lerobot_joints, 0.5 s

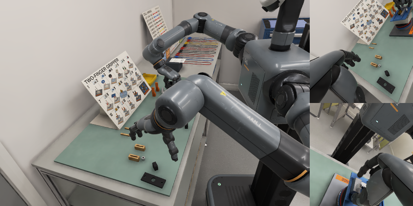R joints 91 75 -84 110 141 -89 -103, 436 -173 147, 0 4 -100, -88 48 2, 24, tips 17 18 124, 26 74 125, 6 44 73, -13 40 65. L joints 8 84 18 122 105 -79 -9, 482 318 252, 0 0 -100, -70 72 0, 96, tips 17 22 117, 30 -115 118, 6 -116 119, -19 -116 116. Torso joints 625. Base. Camera 425 713 660, 11 -83 -55, -99 -7 -9
{"right_j1.pos": 91.0, "right_j2.pos": 74.7, "right_j3.pos": -83.7, "right_j4.pos": 109.6, "right_j5.pos": 141.4, "right_j6.pos": -88.6, "right_j7.pos": -102.9, "right_grip.pos": 25, "right_thumb_x.pos": 16.6, "right_thumb_y.pos": 18.4, "right_thumb_z.pos": 123.8, "right_index_x.pos": 25.9, "right_index_y.pos": 73.6, "right_index_z.pos": 125.2, "right_middle_x.pos": 5.6, "right_middle_y.pos": 43.6, "right_middle_z.pos": 73.0, "right_ring_x.pos": -13.1, "right_ring_y.pos": 40.2, "right_ring_z.pos": 64.9, "left_j1.pos": 8.0, "left_j2.pos": 84.2, "left_j3.pos": 18.3, "left_j4.pos": 121.7, "left_j5.pos": 105.2, "left_j6.pos": -78.5, "left_j7.pos": -9.4, "left_grip.pos": 100, "left_thumb_x.pos": 16.8, "left_thumb_y.pos": 21.5, "left_thumb_z.pos": 116.8, "left_index_x.pos": 30.1, "left_index_y.pos": -115.4, "left_index_z.pos": 118.1, "left_middle_x.pos": 5.6, "left_middle_y.pos": -116.2, "left_middle_z.pos": 119.2, "left_ring_x.pos": -18.9, "left_ring_y.pos": -115.7, "left_ring_z.pos": 115.6, "t1.pos": 625.4, "forward.pos": 0.0, "left.pos": 0.0, "turn_left.pos": 0.0}

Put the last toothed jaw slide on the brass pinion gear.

{"right_j1.pos": 92.8, "right_j2.pos": 75.6, "right_j3.pos": -81.3, "right_j4.pos": 108.8, "right_j5.pos": 143.7, "right_j6.pos": -91.9, "right_j7.pos": -101.1, "right_grip.pos": 24, "right_thumb_x.pos": 16.6, "right_thumb_y.pos": 19.4, "right_thumb_z.pos": 123.8, "right_index_x.pos": 26.5, "right_index_y.pos": 73.7, "right_index_z.pos": 125.2, "right_middle_x.pos": 5.6, "right_middle_y.pos": 44.0, "right_middle_z.pos": 74.6, "right_ring_x.pos": -13.2, "right_ring_y.pos": 40.4, "right_ring_z.pos": 66.1, "left_j1.pos": 8.1, "left_j2.pos": 84.2, "left_j3.pos": 18.2, "left_j4.pos": 121.7, "left_j5.pos": 105.2, "left_j6.pos": -78.5, "left_j7.pos": -9.4, "left_grip.pos": 100, "left_thumb_x.pos": 17.0, "left_thumb_y.pos": 21.7, "left_thumb_z.pos": 117.0, "left_index_x.pos": 30.0, "left_index_y.pos": -115.4, "left_index_z.pos": 118.2, "left_middle_x.pos": 5.6, "left_middle_y.pos": -116.5, "left_middle_z.pos": 119.2, "left_ring_x.pos": -19.2, "left_ring_y.pos": -115.7, "left_ring_z.pos": 115.5, "t1.pos": 625.4, "forward.pos": 0.0, "left.pos": 0.0, "turn_left.pos": 0.0}
